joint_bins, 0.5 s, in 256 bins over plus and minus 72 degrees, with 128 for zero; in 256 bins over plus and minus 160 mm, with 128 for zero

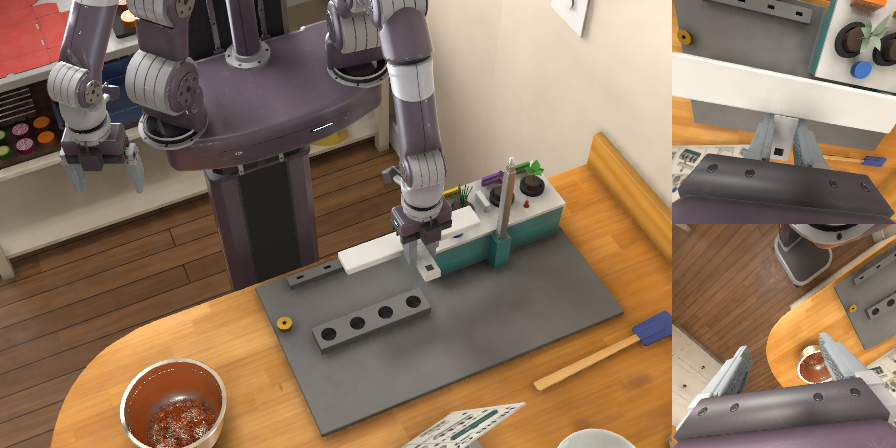R joints 50 -18 13 140 0 44 -25, 183 -334 371, 0 0 -100, 42 91 0, 94. L joints -7 28 24 103 0 24 7, 431 141 209, 2 0 -100, -1 100 -1, 29. Torso joints 938. Base. Camera 1324 -329 1519, -60 21 -77, 38 92 -5

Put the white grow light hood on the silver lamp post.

128 128 128 128 128 128 128 255 144 96 123 150 128 143 111 0 128 128 128 128
